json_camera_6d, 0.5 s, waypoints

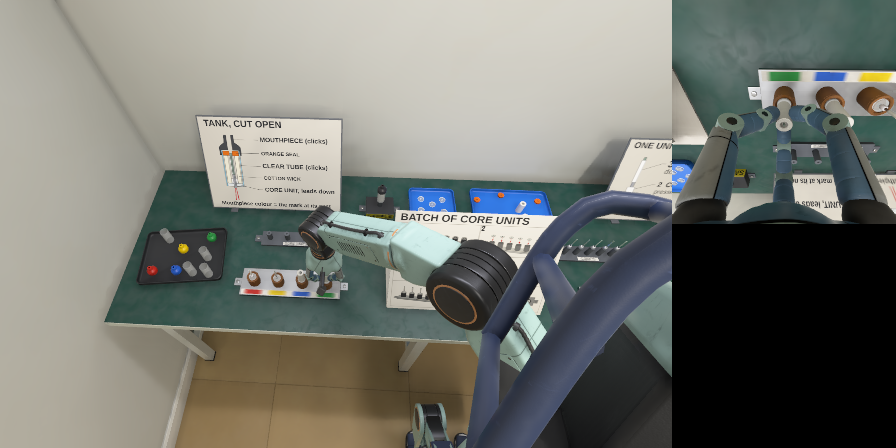R -28 138 997, 2 51 86, -84 -46 29, 14, tips 0 -14 146, 13 8 147, -13 8 147. Base. Camera 996, -2 -54 -84
{"arm": {"position": [-0.028, 0.138, 0.997], "rotation": [-0.541, 0.727, -0.424, -0.841, -0.456, 0.290], "gripper": 0.014, "thumb": [0.000, -0.014, 0.146], "index": [0.013, 0.008, 0.147], "middle": [-0.013, 0.008, 0.147]}, "base": [0.000, 0.000, 0.000]}

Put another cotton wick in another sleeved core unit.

{"arm": {"position": [-0.028, 0.139, 1.000], "rotation": [-0.541, 0.727, -0.423, -0.841, -0.457, 0.290], "gripper": 0.000, "thumb": [0.000, -0.012, 0.145], "index": [0.009, 0.006, 0.145], "middle": [-0.009, 0.005, 0.145]}, "base": [0.000, 0.000, 0.000]}
